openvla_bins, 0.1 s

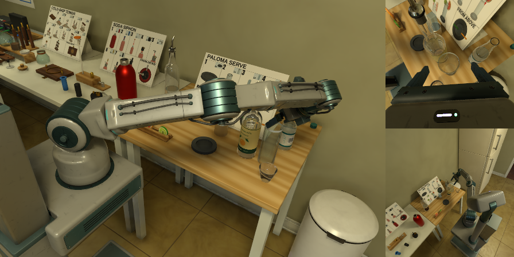R 320 -27 1048, -30 32 90, 89 -23 38, 106. Base. Camera 774, 4 -82 -57

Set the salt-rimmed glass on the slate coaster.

125 134 136 127 125 123 246 128 128 128
